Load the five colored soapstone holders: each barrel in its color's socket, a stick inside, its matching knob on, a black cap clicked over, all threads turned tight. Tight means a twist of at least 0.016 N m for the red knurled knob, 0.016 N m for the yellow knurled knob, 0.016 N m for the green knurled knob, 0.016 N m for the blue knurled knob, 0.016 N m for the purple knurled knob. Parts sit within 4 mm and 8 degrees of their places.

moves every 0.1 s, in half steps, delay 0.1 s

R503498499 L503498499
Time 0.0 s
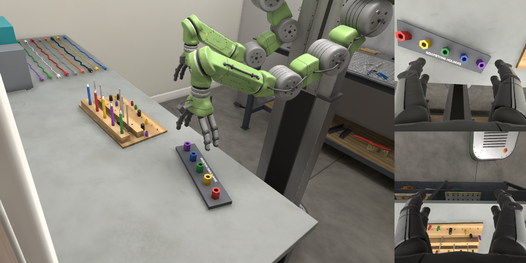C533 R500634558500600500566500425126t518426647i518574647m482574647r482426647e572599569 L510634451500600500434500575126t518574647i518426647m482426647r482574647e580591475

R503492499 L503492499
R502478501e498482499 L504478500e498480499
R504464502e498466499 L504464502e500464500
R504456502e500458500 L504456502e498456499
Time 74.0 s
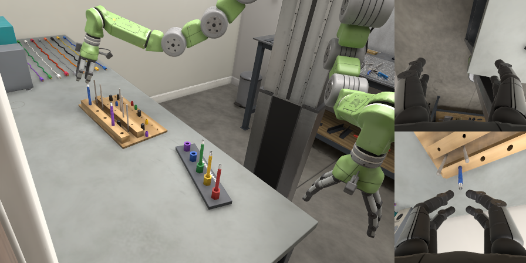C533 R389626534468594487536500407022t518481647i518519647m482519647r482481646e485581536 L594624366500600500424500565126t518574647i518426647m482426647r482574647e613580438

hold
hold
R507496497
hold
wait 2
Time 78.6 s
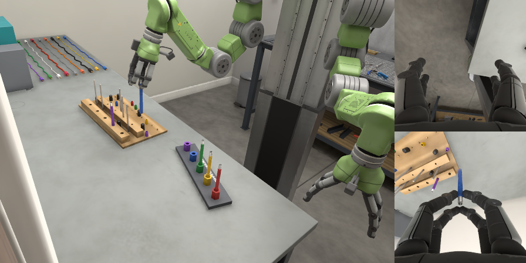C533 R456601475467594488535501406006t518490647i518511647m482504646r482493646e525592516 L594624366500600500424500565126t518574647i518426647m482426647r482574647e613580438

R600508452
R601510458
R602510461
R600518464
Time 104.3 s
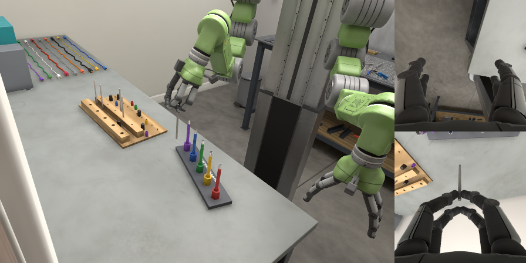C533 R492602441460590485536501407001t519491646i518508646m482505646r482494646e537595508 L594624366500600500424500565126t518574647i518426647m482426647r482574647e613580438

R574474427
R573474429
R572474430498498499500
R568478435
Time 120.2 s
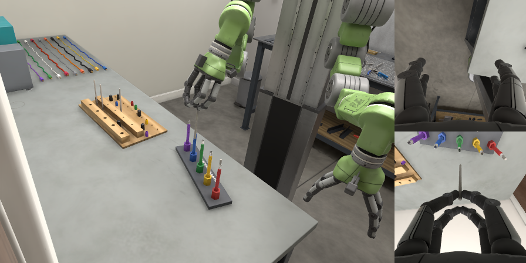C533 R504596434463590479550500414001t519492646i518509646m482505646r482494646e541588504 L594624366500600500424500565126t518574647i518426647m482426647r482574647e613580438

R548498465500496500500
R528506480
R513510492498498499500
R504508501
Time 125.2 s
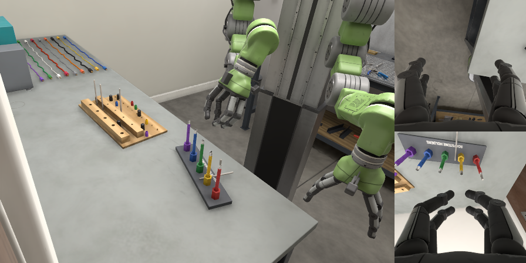C533 R522606428461589479548500412020t519482647i518518647m482519647r482481647e546592506 L594624366500600500424500565126t518574647i518426647m482426647r482574647e613579439

R548586533497512505500r500501500
R545588531498512503500m500499500
R538590529498510503500
R530590523499508502500
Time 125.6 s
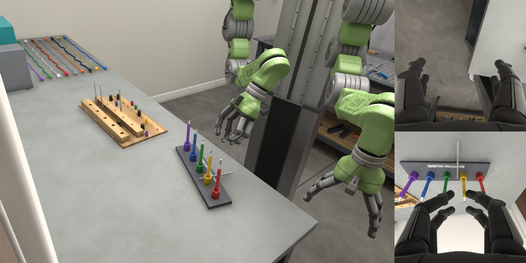C533 R532622434456588480541500409020t519482647i518518647m482519647r482481647e549601516 L594624366500600500424500565126t518574647i518426647m482426647r482574647e613579439

R520588516500506500500
R512584511
R505570506
R502552504498500499500
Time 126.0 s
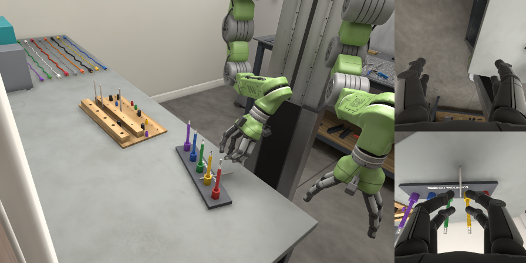C533 R537645438453587483536501407020t519482647i518518647m482518647r482482647e548605522 L594624366500600500424500565126t518574647i518426647m482426647r482574647e613580439

R502534504
R501518503
R501506503
hold
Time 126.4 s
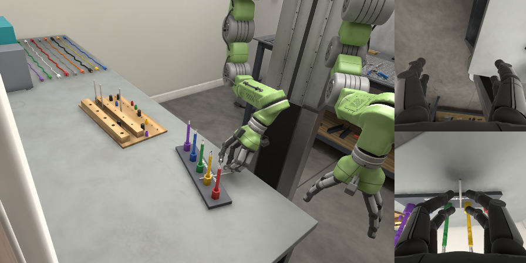C533 R538653438453587483535500406020t519482647i518518647m482518647r482482647e548606523 L594624366500600500424500565126t518574647i518426647m482426647r482574647e613579439

hold
hold
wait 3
R499508502e500516500
R501516503
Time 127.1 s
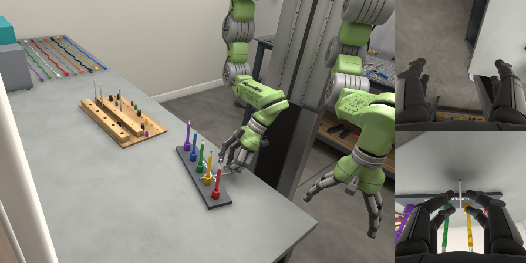C533 R538653438454587482536500407020t519482647i518518647m482518647r482482647e548606523 L594624366500600500424500565126t518574647i518426647m482426647r482574647e613579439

R501518503
R502518501
R501520503499500502500
R501516503
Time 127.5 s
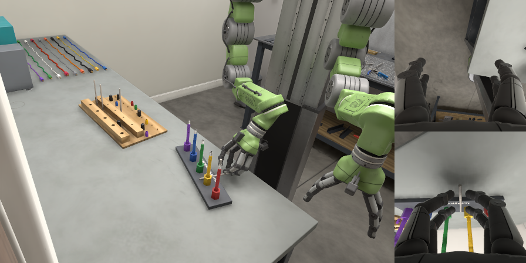C533 R538657438453587483535500406020t519482647i518518647m482518647r482482647e548608523 L594624366500600500424500565126t518574647i518426647m482426647r482574647e613580438

hold
hold
hold
Rt500506500i500495500m500495500r500505500
hold
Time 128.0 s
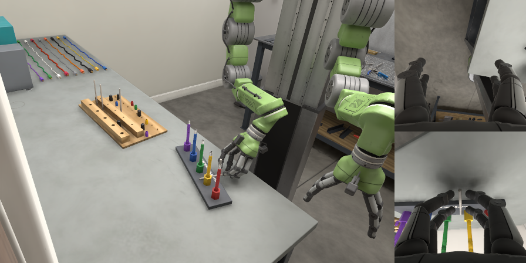C533 R538659438453586482535500406020t519482647i518518647m482518647r482482647e548608524 L594624366500600500424500565126t518574647i518426647m482426647r482574647e613580438

Rt500506500i500494500m500495500r500505500
Rt500506500i500494500m500495500r500505500
Rt500506500i500494500m500495500r500505500
Rt500506500i500494500m500495500r500505500
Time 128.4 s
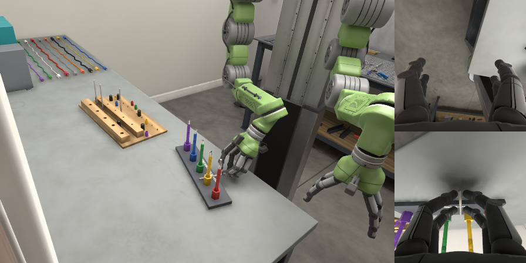C533 R538659438453586482535500406008t519488647i518513647m482513647r482486647e548608524 L594624366500600500424500565126t518574647i518426647m482426647r482574647e613580438

Rt500501499i500499499m500495500r500505500
Rt500500499m500495500r500505500
Rt500504498i500494498m500498499r500502499
Rt500507498i500491498m500496498r500504498
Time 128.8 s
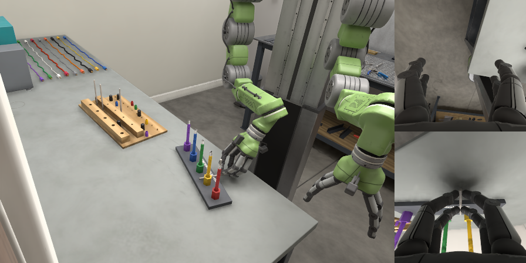C533 R538659438453586482535500406004t519491647i518511647m482507647r482492647e548608524 L594624366500600500424500565126t518574647i518426647m482426647r482574647e613580438

hold
Ri500492497
Ri500491496
hold
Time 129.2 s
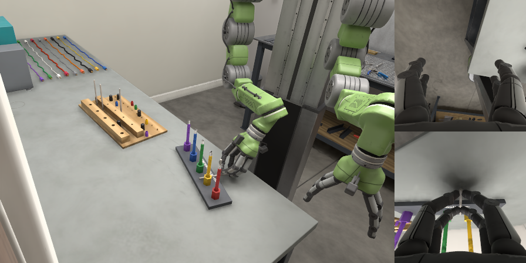C533 R538659438453586482535500406002t519492647i518510648m482506646r482493646e548608524 L594624366500600500424500565126t518574647i518426647m482426647r482574647e613580438

hold
R497500501
R494500501
R494498501
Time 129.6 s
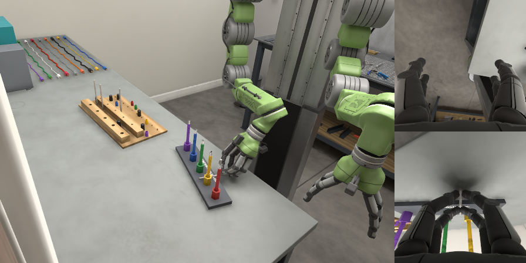C533 R538660438453586482535500406002t519492647i518510648m482506646r482493646e548608524 L594624366500600500424500565126t518574647i518426647m482426647r482574647e613580438

R496498499
R497498501
Rt500504499i500494498m500498499r500502499
Rt500501499i500498499m500499499r500501499
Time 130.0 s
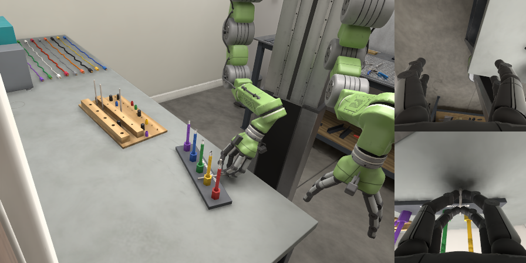C533 R537659437453586482535500406002t519492647i518510648m482506646r482493646e548608523 L594624366500600500424500565126t518574647i518426647m482426647r482574647e613580438

Rt500499500i500501500m500501500r500499500
Rt500499500i500501500r500499500
Rt500498500i500502500m500502500r500498500
Rt500498500i500502500m500503500r500497500
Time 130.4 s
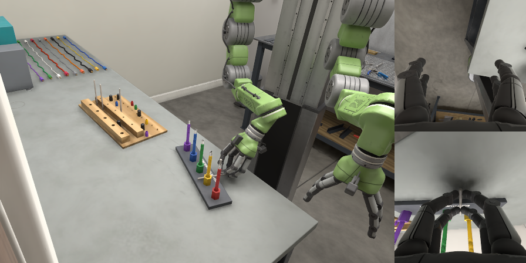C533 R537659437453586482535500406005t519491648i518512648m482507646r482492646e548608523 L594624366500600500424500565126t518574647i518426647m482426647r482574647e613580438

Rt500494499i500505499m500506500r500494500
Ri500503499m500506500
hold
Rt500499500
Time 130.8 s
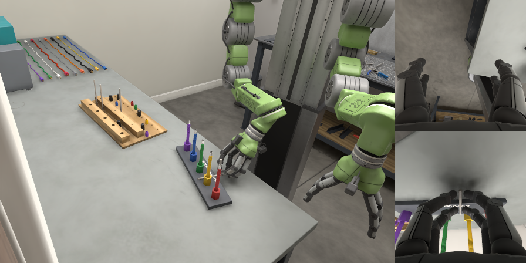C533 R537659437453586482535500406013t519486647i518515647m482512646r482488646e548608523 L594624366500600500424500565126t518574647i518426647m482426647r482574647e613580438

hold
R501500503i500499500
R501502503
hold
hold
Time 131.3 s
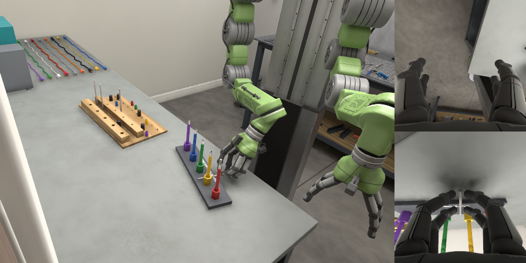C533 R537660437453586482535500406014t519485647i518515647m482514646r482486646e548608523 L594624366500600500424500565126t518574647i518426647m482426647r482574647e613580438

hold
Rt500506500i500494500m500496501r500504501
hold
Rt500506499i500494499m500496500r500505500
Rt500506500i500494500m500494500r500506500
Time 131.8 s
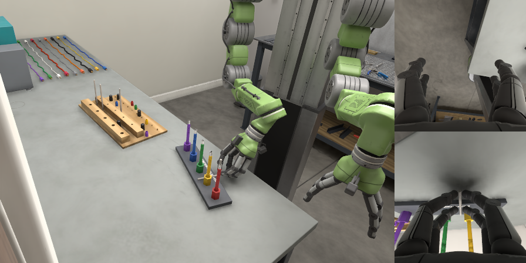C533 R537660437453586482535500406006t519489647i518511647m482512647r482488647e548608523 L594624366500600500424500565126t518574647i518426647m482426647r482574647e613580438

Rt500501500i500499500m500494500r500506500
Rm500494500r500505500
Rt500504498i500493497m500497498r500504498
Rt500506498i500491497m500496497r500505497
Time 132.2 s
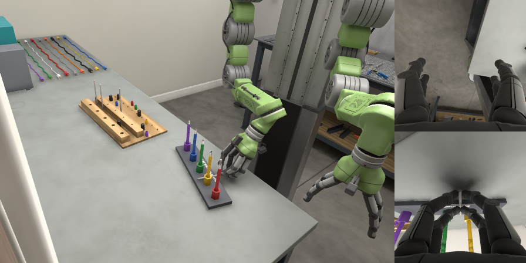C533 R537660437453586482535500406004t519490647i518510648m482507648r482493648e548608523 L594624366500600500424500565126t518574647i518426647m482426647r482574647e613580438

Rt500507498i500491497m500495497r500505497
Rt500506498
hold
hold
R499488502499500502500t500505498i500493497m500496499r500503499
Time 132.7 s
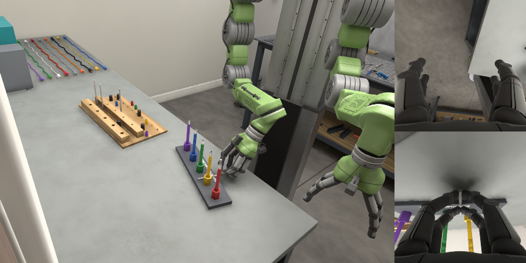C533 R537660437453586482535500406002t519491647i518510648m482507646r482494646e548608523 L594624366500600500424500565126t518574647i518426647m482426647r482574647e613580438

R497476501497500505500t500504498m500497499
R496468502497500508500i500494498m500498499r500502499
R498466503497500508500
R499464502497500508500i500495498
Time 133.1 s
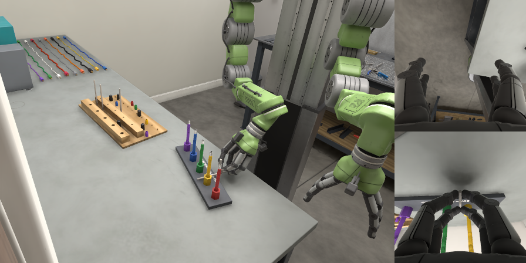C533 R536656437450585481536500407002t519491647i518510648m482507647r482494647e548608524 L594624366500600500424500565126t518574647i518426647m482426647r482574647e613580438

R497462501497500508500t500504499m500498499r500502499
R497464501496502509500
R499464502495502511500t500503499
R499464502497500512500
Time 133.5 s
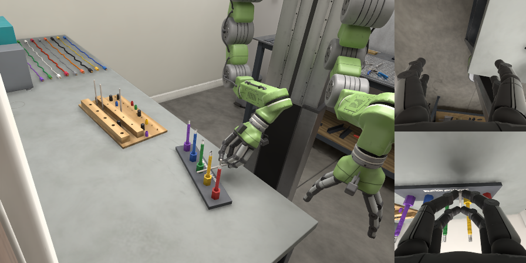C533 R536648437445581479535500406003t519491648i518510648m482507646r482494646e548608523 L594624366500600500424500565126t518574647i518426647m482426647r482574647e613580438

R498466503497500512500
R498466503495500511500
R499468502495500511500r500501499
R499468502497500512500
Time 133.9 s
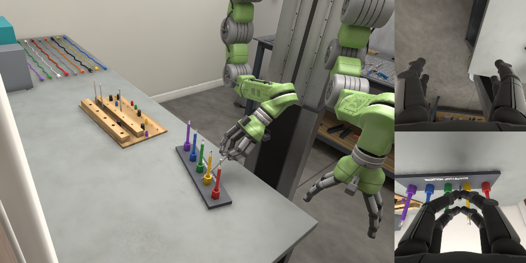C533 R535641437439576477535500406000t519493647i518507646m482507646r482494646e549607523 L594624366500600500424500565126t518574647i518426647m482426647r482574647e613580438

R499468502497500512500
R499468502495500511500m500499500
R499468502495500511500
R498472503496500509500r500502500
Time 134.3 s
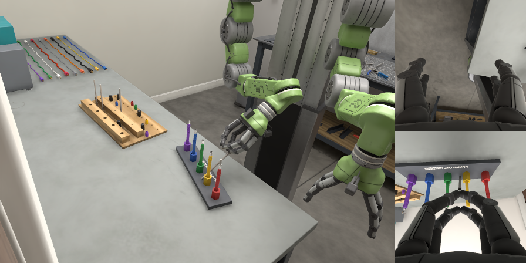C533 R535633437432569474536500407000t519494646i518505646m482507646r482493646e549607523 L594624366500600500424500565126t518574647i518426647m482426647r482574647e613580438

R498480503497502508500
R499488502
R501496503501500503500
Rm500498499
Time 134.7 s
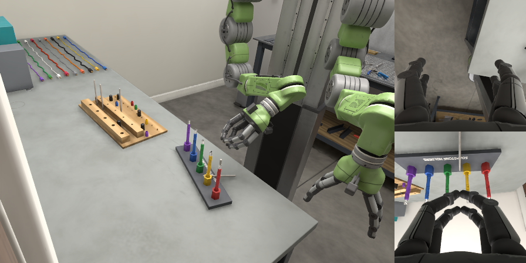C533 R534628436428564473535500406000t519493647i518506646m482508647r482493647e550606522 L594624366500600500424500565126t518574647i518426647m482426647r482574647e613580438

hold
hold
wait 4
R501502503501500496500
R501504503501500491500
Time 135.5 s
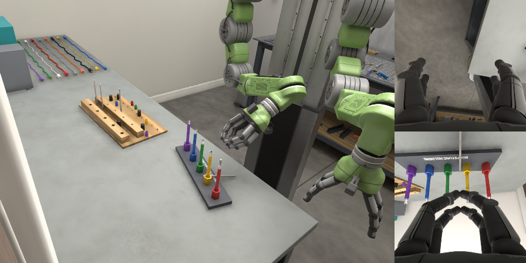C533 R534628437428564473535500406000t519493647i518506646m482507647r482493647e550606522 L594624366500600500424500565126t518574647i518426647m482426647r482574647e613580438

R499510502506500485500
R499516502507500478500
R501518503509502477500
R501520503510502475500
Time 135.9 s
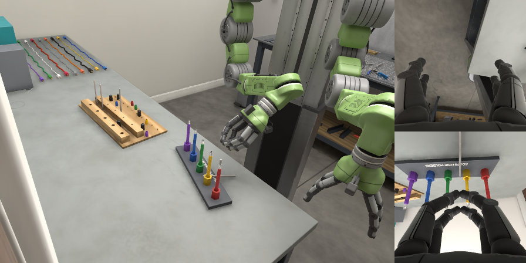C533 R535631437436573476535500406000t519493647i518506646m482507647r482493647e549606522 L594624366500600500424500565126t518574647i518426647m482426647r482574647e613580438

R502522501509500472500
R501520503509500472500
R501520503508500474500
R499522502508502474500
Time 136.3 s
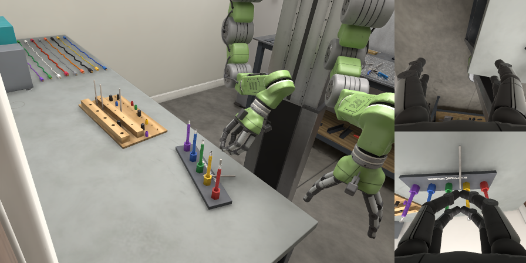C533 R535636437449584481534500406000t519493647i518506646m482507647r482493647e549606520 L594624366500600500424500565126t518574647i518426647m482426647r482574647e613580438

R501522503510502475500
R501520503510500475500
R501518503509500477500
R501516503506500480500
